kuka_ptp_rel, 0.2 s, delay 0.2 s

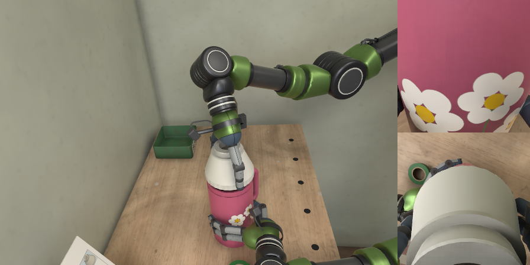R joints -32 67 45 42 -107 104, 630 211 233, 0 0 -100, 54 -84 0, 108, tips 0 -62 146, 12 63 147, -12 64 147. L joints 23 14 81 83 -108 10, 628 208 79, 72 -67 -18, -68 -73 0, 104, tips 0 59 145, 12 -62 146, -12 -62 146. Torso joints 618. Camera 507 735 686, 28 -79 -54, -96 -26 -11

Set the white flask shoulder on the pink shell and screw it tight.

R: PTP_REL {A1 0.00, A2 -0.12, A3 -0.05, A4 -0.03, A5 0.12, A6 -0.12}
R: GRIP(93.1)
L: GRIP(88.9)
